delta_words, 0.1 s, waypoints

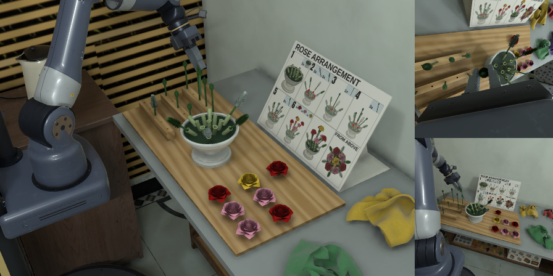R -73 786 1481, 40 85 -34, 48 -51 -71, 21. Base. Camera 1841, -4 58 81, 100 6 0

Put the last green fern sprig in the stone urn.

R right 26 down 16 near 30 tipnear 4 close 21 B500500500
